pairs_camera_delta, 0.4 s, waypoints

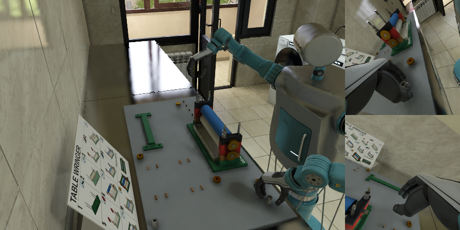R 122 -196 1253, -10 96 27, -99 -8 -9, 29, tips 15 25 125, 21 68 125, 4 69 125. L 331 279 855, 2 87 50, 70 34 -63, 36, tips 15 -21 125, 21 -73 125, 4 -72 125. Base. Camera 713, -2 -87 -50

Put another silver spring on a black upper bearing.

R: position x=+0 y=+0 z=+0 rotation rx=+0.1 ry=-0.1 rz=+0.0 grip=-1 thumb thumb_x=+0 thumb_y=+0 thumb_z=+0 index index_x=+0 index_y=-1 index_z=+0 middle middle_x=+0 middle_y=+0 middle_z=-1 | L: position x=+0 y=+0 z=+0 grip=-26 thumb thumb_x=+0 thumb_y=-14 thumb_z=+0 index index_x=+0 index_y=+12 index_z=+0 middle middle_x=+0 middle_y=+13 middle_z=+0
